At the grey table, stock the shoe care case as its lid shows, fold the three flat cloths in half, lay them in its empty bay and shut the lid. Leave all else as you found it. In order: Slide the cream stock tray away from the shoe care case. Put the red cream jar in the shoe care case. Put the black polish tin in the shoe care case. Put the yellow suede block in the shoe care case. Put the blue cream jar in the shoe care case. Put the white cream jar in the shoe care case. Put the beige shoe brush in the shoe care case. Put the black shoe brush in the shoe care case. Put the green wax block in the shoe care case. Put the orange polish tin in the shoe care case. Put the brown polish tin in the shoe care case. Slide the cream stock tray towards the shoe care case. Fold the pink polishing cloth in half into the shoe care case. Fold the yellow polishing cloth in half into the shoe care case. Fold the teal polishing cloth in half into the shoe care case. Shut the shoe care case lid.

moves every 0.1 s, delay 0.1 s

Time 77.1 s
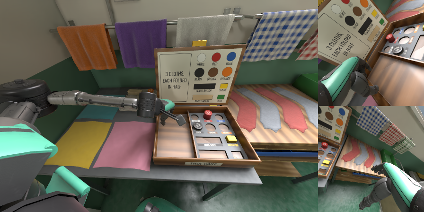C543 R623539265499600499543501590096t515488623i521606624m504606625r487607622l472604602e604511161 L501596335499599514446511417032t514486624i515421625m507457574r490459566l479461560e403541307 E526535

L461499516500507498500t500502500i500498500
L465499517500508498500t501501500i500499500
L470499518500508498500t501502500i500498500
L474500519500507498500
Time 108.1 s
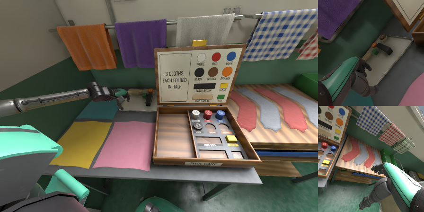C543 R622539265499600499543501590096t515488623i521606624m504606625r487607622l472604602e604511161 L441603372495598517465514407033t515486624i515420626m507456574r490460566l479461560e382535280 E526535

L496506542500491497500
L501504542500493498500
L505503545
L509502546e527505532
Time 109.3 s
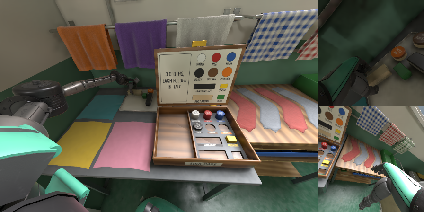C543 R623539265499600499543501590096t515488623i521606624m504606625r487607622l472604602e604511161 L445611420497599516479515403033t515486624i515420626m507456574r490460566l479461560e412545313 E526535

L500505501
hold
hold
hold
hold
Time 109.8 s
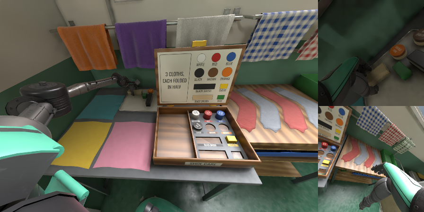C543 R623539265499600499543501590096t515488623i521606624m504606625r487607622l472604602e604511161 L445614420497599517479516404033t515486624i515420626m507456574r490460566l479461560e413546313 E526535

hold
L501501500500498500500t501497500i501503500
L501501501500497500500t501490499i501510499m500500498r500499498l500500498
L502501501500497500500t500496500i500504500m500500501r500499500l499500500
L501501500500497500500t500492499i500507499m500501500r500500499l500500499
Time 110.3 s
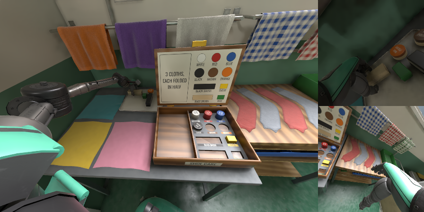C543 R623539265499600499543501590096t515488623i521606624m504606625r487607622l472604602e604511161 L445615420496599517481516403028t515483624i515424625m507456573r490460566l479461559e414546313 E526535

Lt500502500i500497500m500500501r500500501l500500501
L500500500i500498500
Lr500500501
Lt500496500i500504500
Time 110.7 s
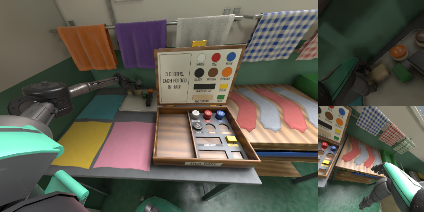C543 R623539265499600499543501590096t515488623i521606624m504606625r487607622l472604602e604511161 L446615421496599517483516403024t515480624i515426625m507456574r490459566l478461559e414547314 E526535

Li500504500
Li500504500
Lt500497500i500504500
Lt500497500i500504500
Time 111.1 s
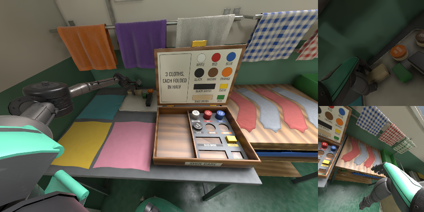C543 R623539265499600499543501590096t515488623i521606624m504606625r487607622l472604602e604511161 L446615421496599517483516403019t515477624i515429625m507456574r490460566l478461559e414547314 E526535

Li500504500
hold
Lt500490498i501511497m500500498r500500498l501500498
Lt501481495i502519494m500500497r500500497
Lt502478494i503521493m500500497l501500497
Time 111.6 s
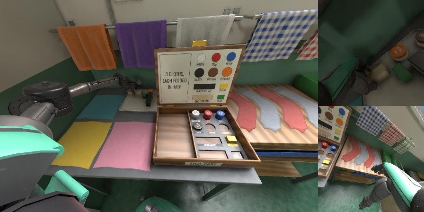C543 R623539265499600499543501590096t515488623i521606624m504606625r487607622l472604602e604511161 L446615421496599517483516403016t515475624i515432625m507456573r490460565l479461559e414547314 E526535

Lt502477493i503521493m500500497r500500497
Lm500500497r500500497l501500497
Lm500500497
Lm500500497r500500497l500500498
Lm500500497l500500498
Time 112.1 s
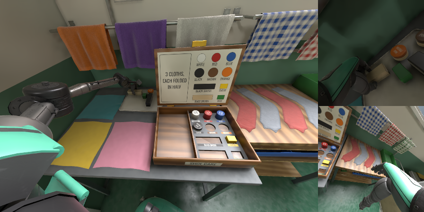C543 R623539265499600499543501590096t515488623i521606624m504606625r487607622l472604602e604511161 L446615421496599517483516403015t515474624i515433625m507456568r490460561l479461555e414547314 E526535

hold
Lm500500497r500499497l500499498
L499497499
L497492498
L495487496500501500500m500499498r500499499l500499499
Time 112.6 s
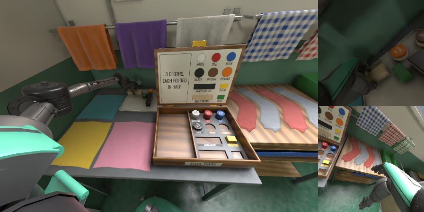C543 R623539265499600499543501590096t515488623i521606624m504606625r487607622l472604602e604511161 L445614420496599517483516403015t515474624i515433625m507456564r490459557l479460552e414546313 E526535

L495484491500503500500
L496485482500505500500
L496488471499508500500r499499499l500499499
L496491461499510500500
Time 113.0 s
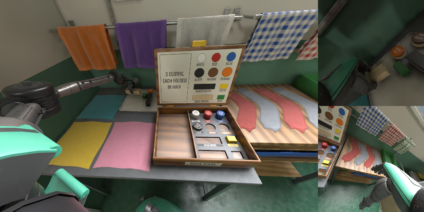C543 R623539265499600499543501590096t515488623i521606624m504606625r487607622l472604602e604511161 L444609415496599517478516404015t515474624i515433625m507455562r490458557l478459551e408544310 E526535

L496492454500510500500
L496493452500511500500
L496493453499511500500
L498492457499513499500
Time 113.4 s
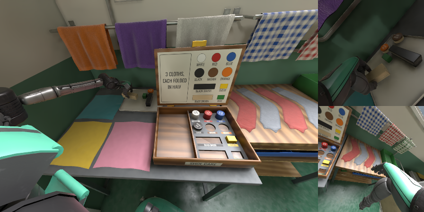C543 R623539265499600499543501590096t515488623i521606624m504606625r487607622l472604602e604511161 L442605396498598518464516408015t515474624i515433625m507455562r490458556l478458551e393540298 E526535

L500490460499516499500
L501488461499519500500
L503487462499519500500
L506486462499519499500e487496475
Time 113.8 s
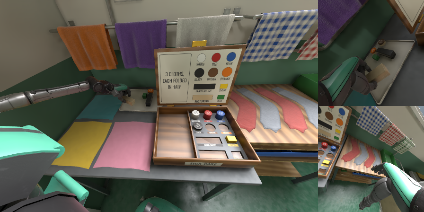C543 R623539265499600499543501590096t515488623i521606624m504606625r487607622l472604602e604511161 L442601379502599517443515419015t515474624i515433625m507455562r490458556l478458551e384536285 E526535

L508486463499519499500e489499476
L510487464499520500500
L511487466500520500500
L511489468499519499500
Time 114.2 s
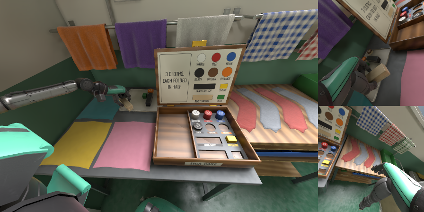C543 R623539265499600499543501590096t515488623i521606624m504606625r487607622l472604602e604511161 L446595363507599515423515438015t515474624i515433625m507455562r490458556l478458551e380535275 E526535

L512491470499519499500
L513494472499519500500
L514496473500519500500
L516498475500519499500
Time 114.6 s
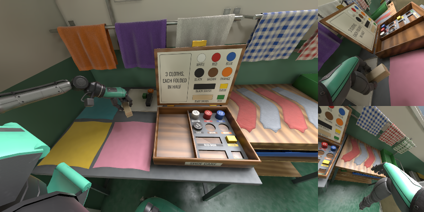C543 R623539265499600499543501590096t515488623i521606624m504606625r487607622l472604602e604511161 L451592351511599513409515461015t515474624i515433625m507455562r490458556l478458551e378534269 E526535

L519498477499519499500
L522498478499519500500
L524499478499519500500
L526499478500519500500
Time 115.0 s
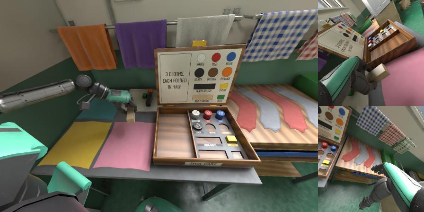C543 R623539265499600499543501590096t515488623i521606624m504606625r487607622l472604602e604511161 L460592340514599509402515487015t515474624i515433625m507455562r490458556l478458551e379535271 E526535

L528499478500519500500
L530499479499518500500
L531499481499518499500
L532499482500519499500
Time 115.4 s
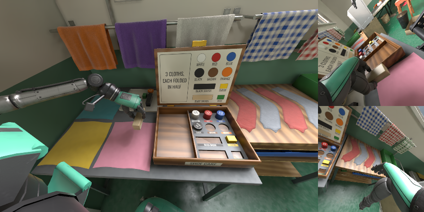C543 R623539265499600499543501590096t515488623i521606624m504606625r487607622l472604602e604511161 L472591331516599504402515514015t515474624i515433625m507455562r490458556l478458551e381535279 E526535

L532499482500519500500
L532499483500518500500
L533500484500518500500
L533500485499518499500e524500532
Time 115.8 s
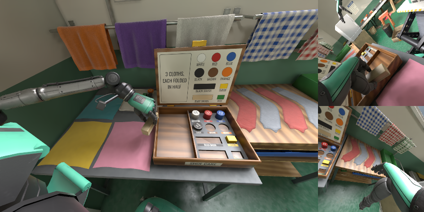C543 R623539265499600499543501590096t515488623i521606624m504606625r487607622l472604602e604511161 L486591324516599500410515541015t515474624i515433625m507455562r490458556l478458551e388536290 E526535

L532499487499519499500
L532499489499518499500t501478493r500499500
L535500488499518499500
L537500488499518499500
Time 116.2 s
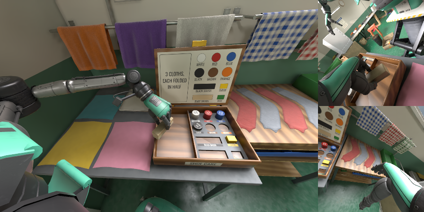C543 R623539265499600499543501590096t515488623i521606624m504606625r487607622l472604602e604511161 L500591318516598494424517563015t515474624i515433625m507455562r490457556l478458551e399537304 E526535

L539501489499518499500e544502529
L540501490498518498500e548502526
L540501491498519498500e552504523
L540501490498518499500e554505519
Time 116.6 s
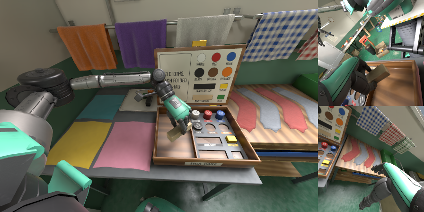C543 R623539265499600499544501590096t515488623i521606624m504606625r487607622l472604602e604511161 L517592313516598487445520581015t515474624i515433625m507455562r490457556l478458551e418538316 E526535

L539502490499518499500e554506514
L538502491499518499500e555506509
L536503492499518499500e556506505
L533503492499518499500e553506500
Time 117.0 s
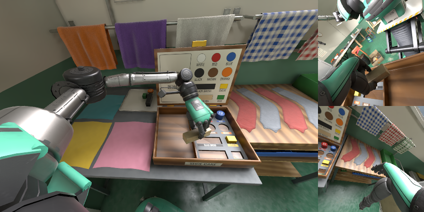C543 R623539265499600499544501590096t515488623i521606624m504606625r487607622l472604602e604511161 L533593310512597481469522592015t515474624i515433625m507455562r490457556l478458551e441541323 E526535

L529503492499518498500e551505497
L520502493499514498500
L509502496499507499500
L502500500500502500500
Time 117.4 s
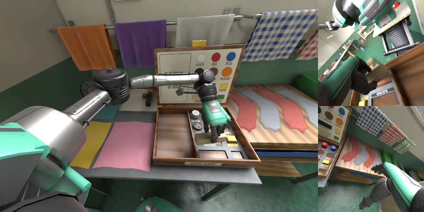C543 R622539265499600499543501590096t515488623i521606624m504606625r487607622l472604602e604511161 L543594306509597476491525597015t515474624i515433625m507455562r490457556l478458551e461543322 E526535

hold
hold
L503502497500501500500
L508504495499503500500
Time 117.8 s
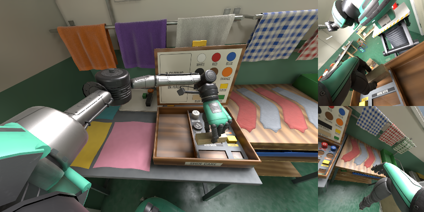C543 R623539265499600499543501590096t515488623i521606624m504606625r487607622l472604602e604511161 L544594307508597476492525597015t515474624i515433625m507455562r490457556l478458551e463543321 E526535

L512508493497505500500
L513512492497506499500
L511515492497507499500
L508515494497507500500
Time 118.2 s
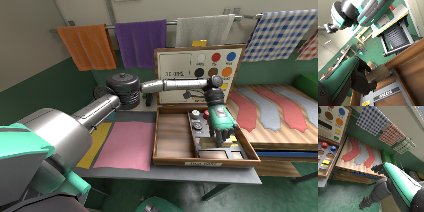C543 R623539265499600499543501590096t515488623i521606624m504606625r487607622l472604602e604511161 L548599303507596472499528596015t515474624i515433625m507455562r490457556l478458551e470546319 E526535

L505516495
L502517497500502500500
L500516498e504504497
L500512499e502502498
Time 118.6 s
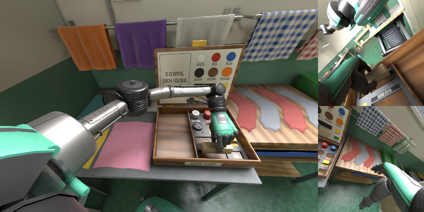C543 R623539265499600499543501590096t515488623i521606624m504606625r487607622l472604602e604511161 L550606302505595469505530595015t515474624i515433625m507455562r490457556l478458551e476550316 E526535

L500505500
hold
L500499500
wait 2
L499501500
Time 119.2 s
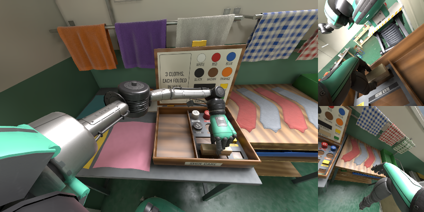C543 R623539265499600499543501590096t515488623i521606624m504606625r487607622l472604602e604511161 L550608301505595470505530595015t515474624i515433625m507455562r490457556l478458551e477551316 E526535

L499502499
L499504499
L499504500
L499505500
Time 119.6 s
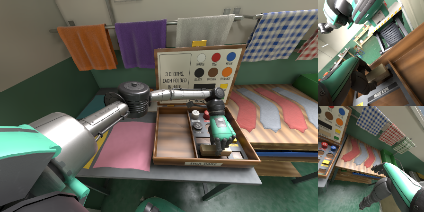C543 R623539265499600499543501590096t515488623i521606624m504606625r487607622l472604602e604511161 L550610301505595470505530595015t515474624i515433625m507455562r490457556l478458551e477552316 E526535

L499504500
L500504500
L500504500
L500505499
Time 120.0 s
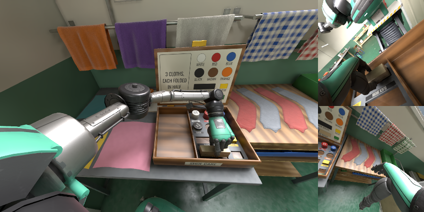C543 R623539265499600499543501590096t515488623i521606624m504606625r487607622l472604602e604511161 L550612301505595470505530595015t515474624i515433625m507455562r490457556l478458551e477553315 E526535

L500505500
L500503500
hold
hold
L500500500
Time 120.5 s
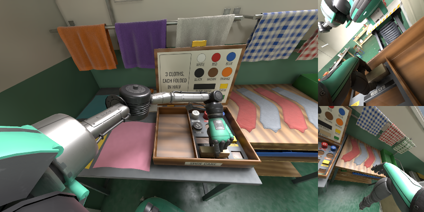C543 R623539265499600499543501590096t515488623i521606624m504606625r487607622l472604602e604511161 L550613301505595470505530595015t515474624i515433625m507455562r490457556l478458551e478554315 E526535

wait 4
Lt501486497i502513497
Lt500498500i500502500
Lt500501500i500499500
Lt500502500i500499500
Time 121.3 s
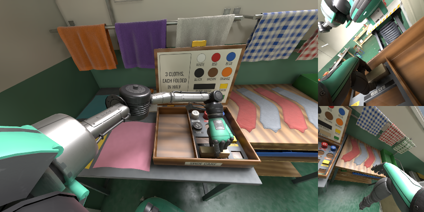C543 R623539265499600499543501590096t515488623i521606624m504606625r487607622l472604602e604511161 L550613301505595470505530595016t515474624i514431625m507455562r490457556l478458551e478554315 E526535

Lt500502500i500499500
Lt500503500i500499500
Lt500504500i500499499
Lt500505500
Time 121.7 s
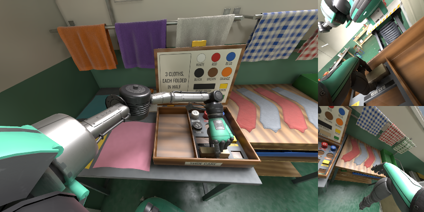C543 R623539265499600499543501590096t515488623i521606624m504606625r487607622l472604602e604511161 L550613301505595470505530595018t515475624i514429625m507455562r490457556l478458551e478554315 E526535

hold
Lt500505500
hold
hold
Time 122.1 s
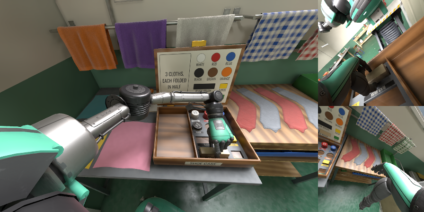C543 R623539265499600499543501590096t515488623i521606624m504606625r487607622l472604602e604511161 L550613301505595470505530595020t515477623i514429624m507455562r490457556l478458551e478554315 E526535

Lt500504501
hold
hold
Lt500504501
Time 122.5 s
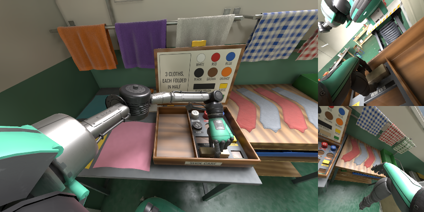C543 R623539265499600499543501590096t515488623i521606624m504606625r487607622l472604602e604511161 L550613301505595470505530595021t515478623i514428624m507455562r490457556l478458551e478554315 E526535

hold
hold
hold
hold
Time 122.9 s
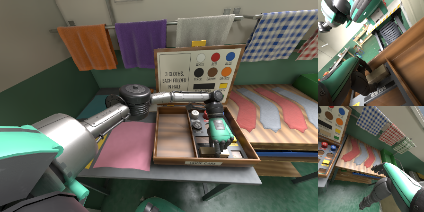C543 R623539265499600499543501590096t515488623i521606624m504606625r487607622l472604602e604511161 L550613301505595470505530595022t515478624i514428624m507455562r490457556l478458551e478554315 E526535

L500500500499500500500t501504501i501498501m500501503r500501502l500501502
L500495500m499501508r500502507l501502506
L500488501t501505501
L499481502t500501500m500500506
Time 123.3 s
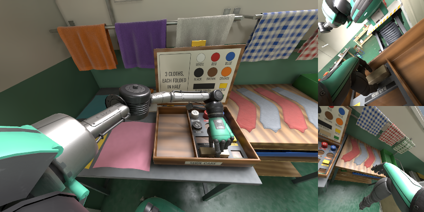C543 R623539265499600499543501590096t515488623i521606624m504606625r487607622l472604602e604511161 L550612301505595469505531595025t515481625i515427625m506456567r490459560l478460554e477553315 E526535

L499477503500499500500t500499500m500500505r500500502l500500502
L498479503501496500500m500500504r500500502l500500502
L495484504502493500500i500499500r500500502
L489488507503489500500r500500502l500500502
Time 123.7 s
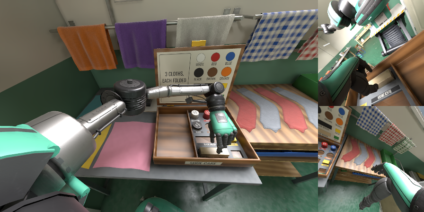C543 R623539265499600499543501590096t515488623i521606624m504606625r487607622l472604602e604511161 L549603303506595471501529596025t515481625i515426625m506456574r490459564l478460558e475550317 E526535

L482490508503485500500e461489513
L475491510504484500500r500501501
L471491511504484500500t500501500i500499500l501501501
L467492512504484500500
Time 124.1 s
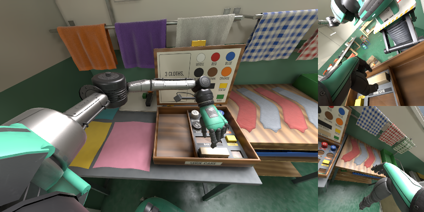C543 R623539265499600499543501590096t515488623i521606624m504606625r487607622l472604602e604511161 L541599307512597478481524595025t515481625i515425625m506456574r490459566l478460559e459546322 E526535

L464493513504484500500
L463495514504484500500e447490495
L464497514504484500500t500501500i500499500e449491491
L464498515504485500500e453492488
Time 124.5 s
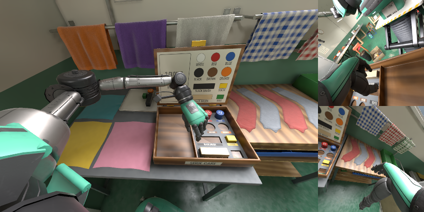C543 R623539265499600499543501590096t515488623i521606624m504606625r487607622l472604602e604511161 L527597313516598488459518589026t515482625i515424625m506456574r490460566l479461560e436543322 E526535

L465499515503485500500e455494485
L463500515503486500500e457494482
L460501515504486500500
L456500517504486500500
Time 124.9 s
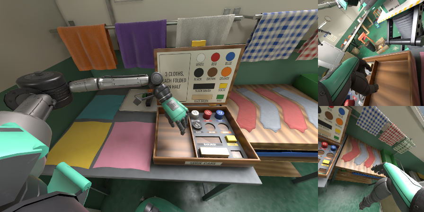C543 R623539265499600499543501590096t515488623i521606624m504606625r487607622l472604602e604511161 L511597319519598497440514579028t515482625i515424625m506456574r490460566l479461560e416540316 E526535

L454500518504486500500
L453500518504486500500
L453500518503485501500t500501500i500499500
L454500519503485501500
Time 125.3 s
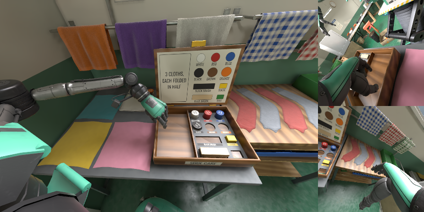C543 R623539265499600499543501590096t515488623i521606624m504606625r487607622l472604602e604511161 L492597327519598507425510565028t515483625i515424625m506456574r490460566l479461560e398538303 E526535

L457500521504486500500
L461500522504486500500
L466500522504486500500t500501500
L473500523504486501500
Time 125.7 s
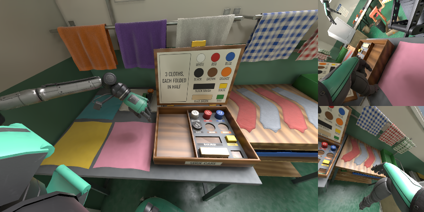C543 R623539265499600499543501590096t515488623i521606624m504606625r487607622l472604602e604511161 L474597336516597516412507548029t515483625i515423625m506456574r490460566l479461560e387537290 E526535

L481500524504486501500
L490501525503487500500
L496502527503489500500
L501503532502492500500
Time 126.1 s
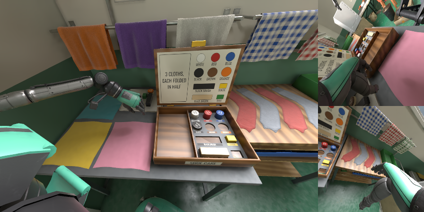C543 R623539265499600499543501590096t515488623i521606624m504606625r487607622l472604602e604511161 L466597347512596524405505530029t515484625i515423625m506456574r490460566l479461560e385536285 E526535

L503505536502494500500
L503508540502494500500
L503510543502494500500
L503511543502495500500e521501527
